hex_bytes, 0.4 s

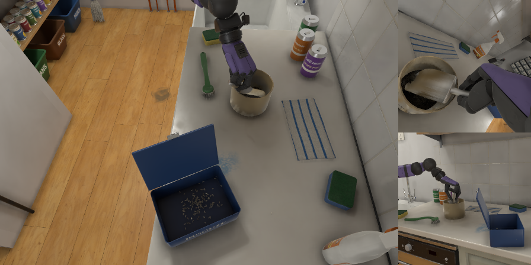R 109 577 534, -11 99 -11, 59 -3 -81, 10, tips 15 34 122, 23 59 122, 6 58 122, -8 29 64, -17 31 57. Base. Camera 710, -2 85 53, 100 3 0

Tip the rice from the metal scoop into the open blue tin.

800800800800800800FFF800800800800800800800800800800800800800800800800800800
